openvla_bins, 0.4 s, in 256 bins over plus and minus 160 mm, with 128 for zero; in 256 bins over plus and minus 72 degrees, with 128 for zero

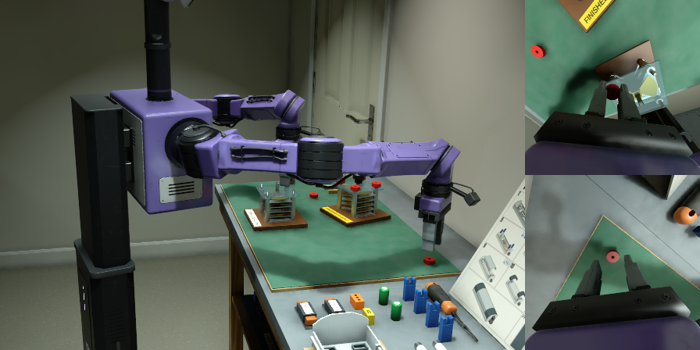R 402 160 1524, -1 95 30, -53 25 -81, 42. L 70 15 1802, -1 95 30, -41 27 -87, 23. Base. Camera 673, 2 -95 -30

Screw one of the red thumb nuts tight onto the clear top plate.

128 128 128 128 128 128 114 128 128 128 127 181 145 36 128 128 128
